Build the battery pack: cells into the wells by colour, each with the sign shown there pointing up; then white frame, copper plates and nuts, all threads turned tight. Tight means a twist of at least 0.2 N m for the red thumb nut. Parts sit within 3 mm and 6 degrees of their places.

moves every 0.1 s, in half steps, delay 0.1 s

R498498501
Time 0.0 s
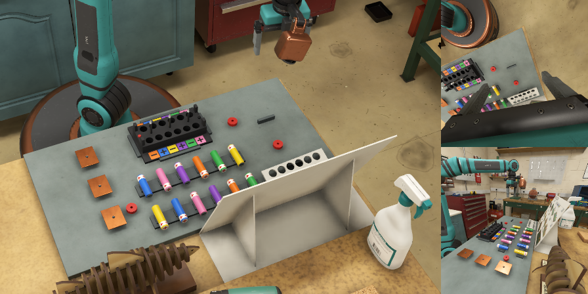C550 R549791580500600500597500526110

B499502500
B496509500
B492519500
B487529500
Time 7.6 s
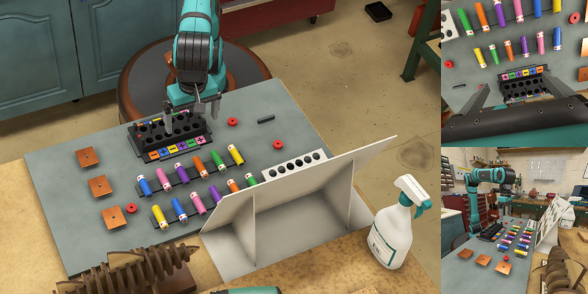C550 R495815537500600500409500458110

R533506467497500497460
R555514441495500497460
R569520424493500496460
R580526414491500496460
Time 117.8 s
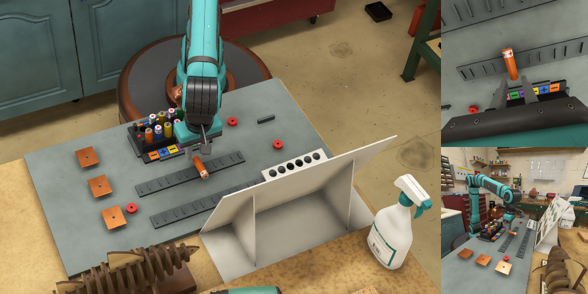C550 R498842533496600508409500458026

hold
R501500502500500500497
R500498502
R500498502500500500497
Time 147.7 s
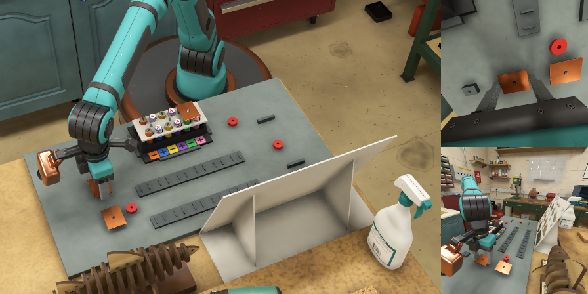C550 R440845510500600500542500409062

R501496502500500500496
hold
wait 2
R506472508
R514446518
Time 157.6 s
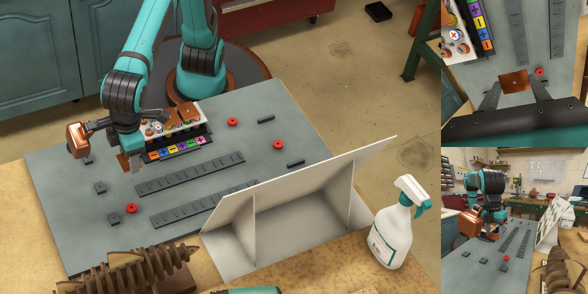C550 R459825517500600500543500410058

R539494629
R540496627
R537498622
R531502602
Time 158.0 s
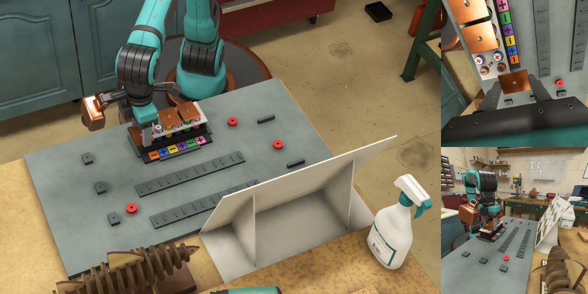C550 R465824537500600500544500410058

R523506575
R514508544
R507508522
hold
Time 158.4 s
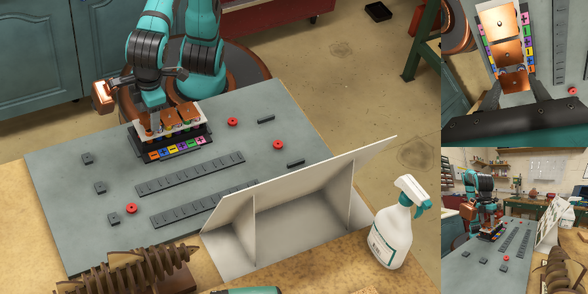C550 R469825548500600500544500410058

hold
R501498502
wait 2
R501498502
R503500503500500502500
R503504503
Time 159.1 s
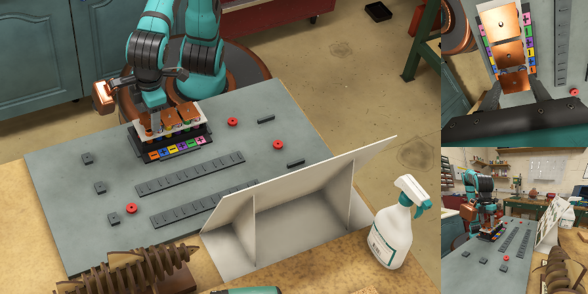C550 R469826549500600500544500410058

R503508503
R501510502
R501510502
R501508502
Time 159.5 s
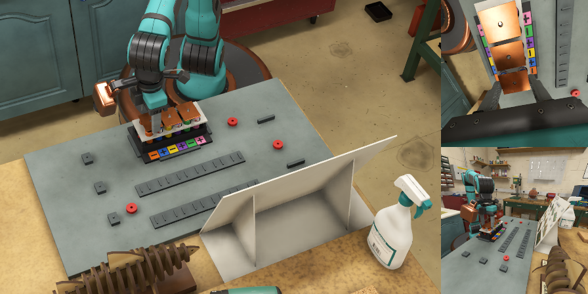C550 R469828549499600500544500410058

R501508502
R501506502
R501504502
hold
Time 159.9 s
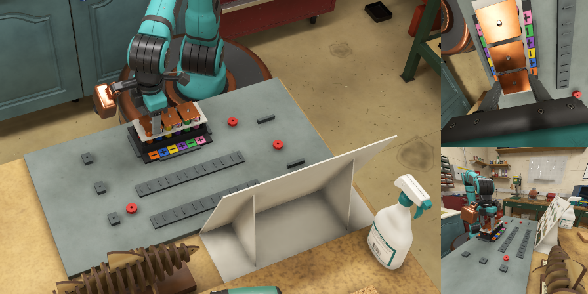C550 R469830549500600500544500410058

hold
R501496502
hold
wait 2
R501498502500500500510
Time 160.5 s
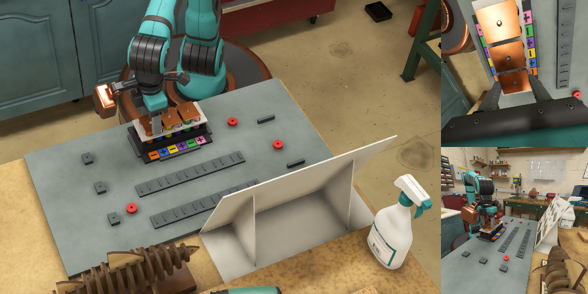C550 R469830549499600500544500410058

R501500502500500500509
R500502502
hold
R501496502
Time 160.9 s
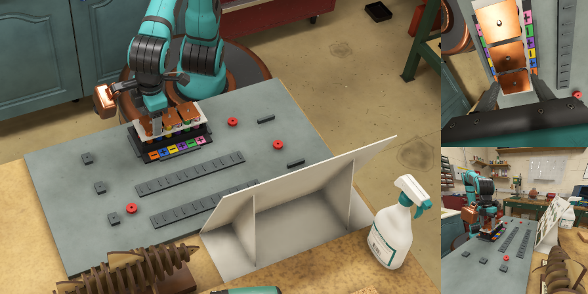C550 R469830549499600500544500410067

R501484502
R501472502
R501460504
R511456507500490500500
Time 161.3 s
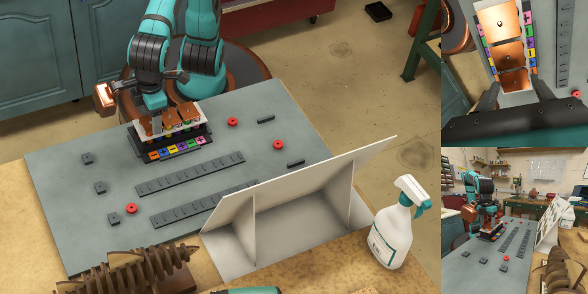C550 R469828549499600500544500410067

R532464514500464500500
R559478520500434500473
R582486528500406500500
R595490533500386500500
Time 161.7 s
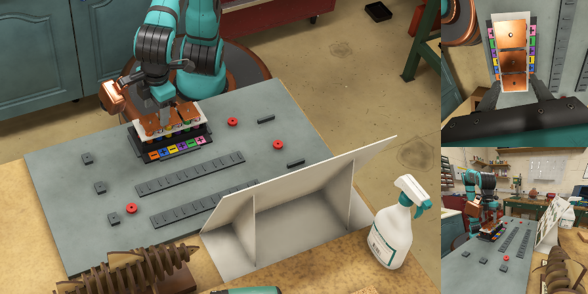C550 R474823551499600500562500421052

R600490536500374498500
R602490537500366498500
R602490537500360498500
R602492537500358500500
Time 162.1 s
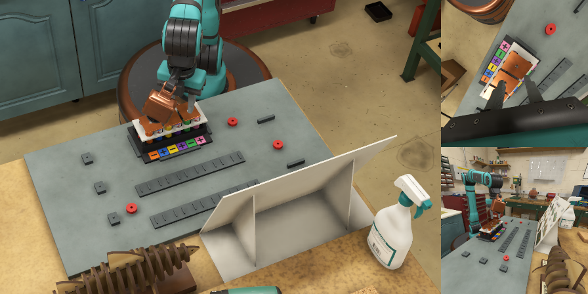C550 R490822556499600500598501480040

R602496537500356498500
R600508536500360498500
R595528533500366498500
R587546531500376498500
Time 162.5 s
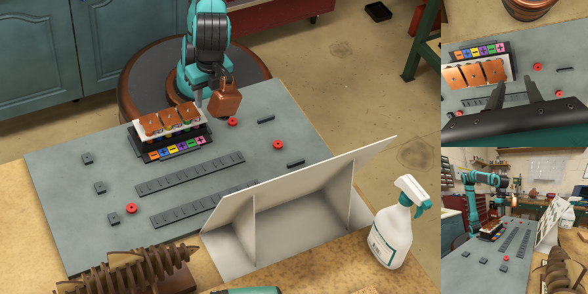C550 R506822562499600500583501556040

R578564527500388498500
R564572524500408498500
R551570518500440498500
R536556515500468498500
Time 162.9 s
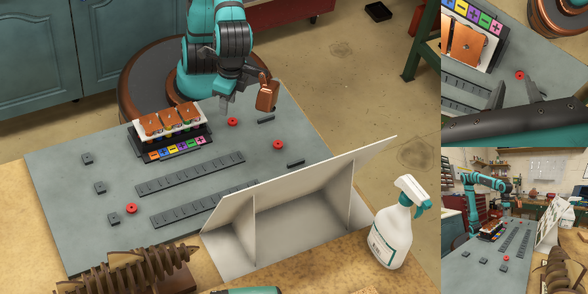C550 R519832566499600500536500593040

R522534509
hold
hold
hold
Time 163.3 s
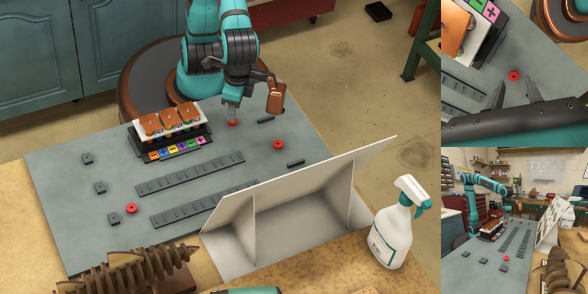C550 R522838567500600500527500596040

hold
hold
hold
R498498501
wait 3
R500518502
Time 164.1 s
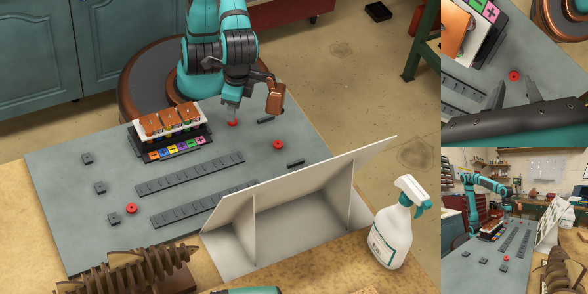C550 R522838567500600500527500596040

R500538502
R500550502
R500544500
R500530502
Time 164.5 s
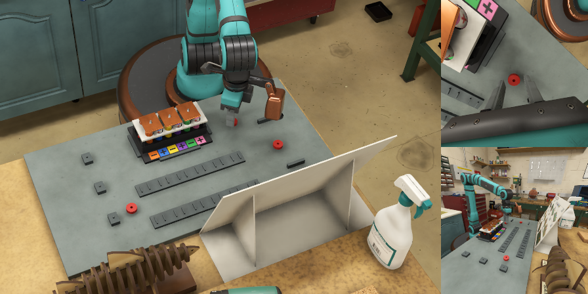C550 R522844567500600500527500596040

R501516502498500500460
hold
hold
hold
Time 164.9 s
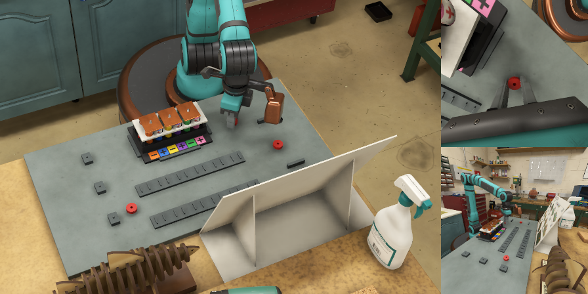C550 R522847567500600500527500596025

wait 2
R492474498500502500500
R482450496500500500500
R454426487500480500500
R427418479500454500500
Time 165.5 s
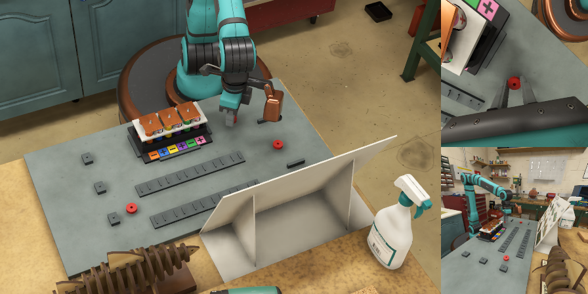C550 R521843567500600500528500596025

R405418469500424502500
R395420467500406502500
R387428465500392502500
R383440464500386502500
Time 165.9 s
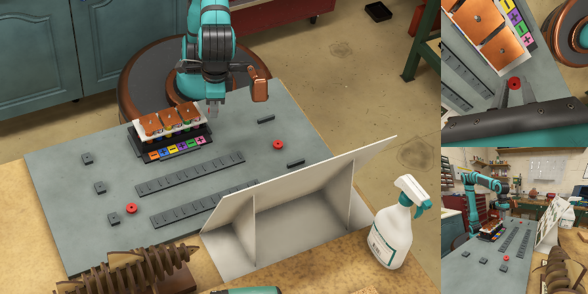C550 R506830562500600499487501599025

R376460460500382502500
R372476459500384502500
R370490459501394502500
R373496462501406502500
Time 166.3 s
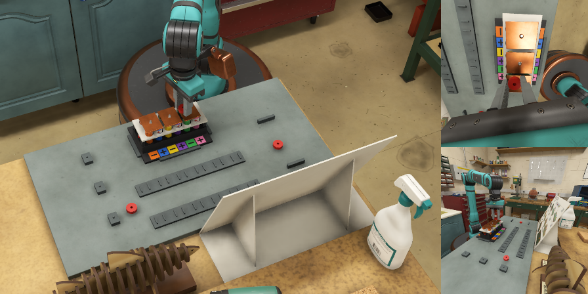C550 R489824556501600499436501577025

R394504469500432502500
R424510476500456502500
R456510487
hold
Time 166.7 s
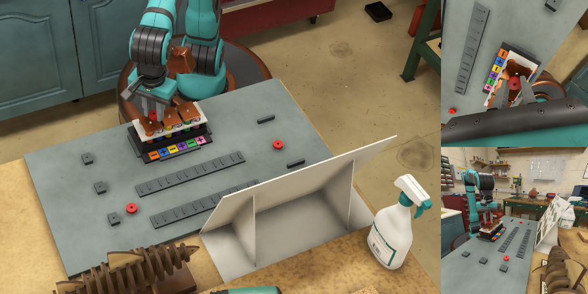C550 R470824550501600500408501540025

R496500501500498502500
hold
hold
hold
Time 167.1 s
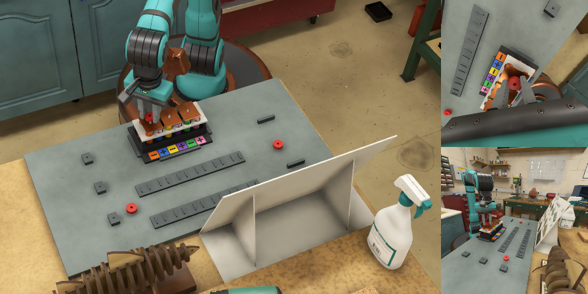C550 R469825549500600500408500539025

hold
hold
R503498503
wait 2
R502498500
R502500500
R502504500
R501506502
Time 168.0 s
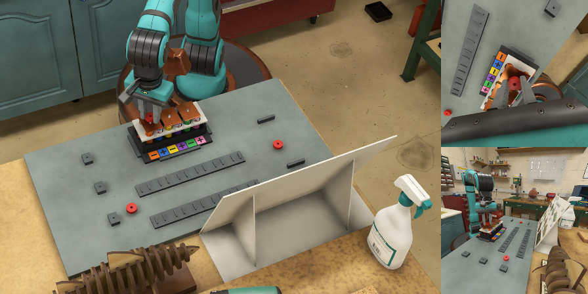C550 R469825549500600500408500539025

R501508502
R501506502500506500500
R501504502500544500500
R501500502500588500500
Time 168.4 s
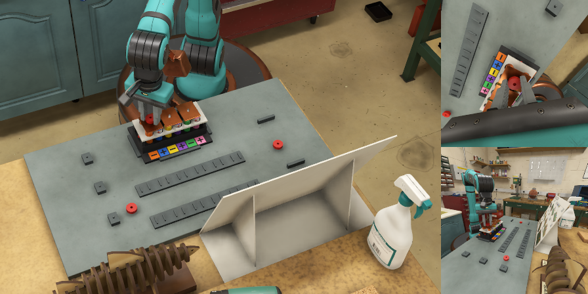C550 R469827549500600500408500539025

R501498502500624500500
R501498502500638500500
R501498502500642500500
R501498502500644500500
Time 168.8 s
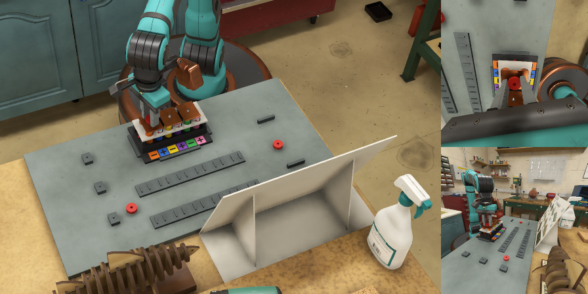C550 R469827549500600500443500582025

R501500502500644500500
R501500502500644500500
R501500502500644500500
R501500502500644500500
